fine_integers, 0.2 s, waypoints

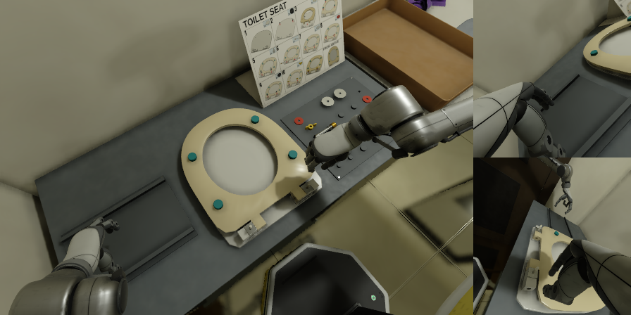R 410 -96 101, 0 4 -100, 37 93 4, 9, tips 16 33 134, 17 69 136, 7 47 79, -11 44 71. L 534 455 103, 0 -1 -100, -98 18 0, 83, tips 10 -1 134, 25 -101 135, 7 -101 136, -11 -43 71. Base. Camera 295 226 711, 40 -22 -89, -56 -83 -4
40980,-9619,10067,-5979,-30803,-626,913,1558,3251,13425,1668,6875,13556,715,4694,7947,-1064,4353,7141,53430,45533,10272,20063,-24119,69,8326,1050,-127,13410,2525,-10066,13545,682,-10079,13567,-1067,-4349,7101,0,0,0

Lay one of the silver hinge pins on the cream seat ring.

42526,-13021,10315,-10532,-29721,-489,930,1547,3198,13423,1678,6926,13543,710,4700,7963,-1064,4343,7067,53431,45519,10280,20068,-24121,54,8377,1033,-128,13411,2524,-10054,13546,683,-10093,13568,-1067,-4368,7064,0,-1,1
